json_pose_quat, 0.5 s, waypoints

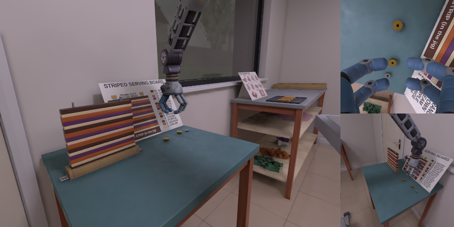R 754 -343 954, 0 1 -100, 100 3 0, 26, tips 19 -21 130, 18 21 131, -18 21 130, -18 -21 130. Base. Camera 385 331 1132, 48 -85 -23, -87 -49 -4
{"arm": {"position": [0.754, -0.343, 0.954], "rotation": [0.006, -0.696, -0.718, -0.003], "gripper": 0.026, "thumb": [0.019, -0.021, 0.130], "index": [0.018, 0.021, 0.131], "middle": [-0.018, 0.021, 0.130], "ring": [-0.018, -0.021, 0.130]}, "base": [0.000, 0.000, 0.000]}

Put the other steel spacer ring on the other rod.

{"arm": {"position": [0.720, -0.446, 0.876], "rotation": [0.004, -0.715, -0.699, -0.002], "middle": [-0.018, 0.021, 0.131]}}
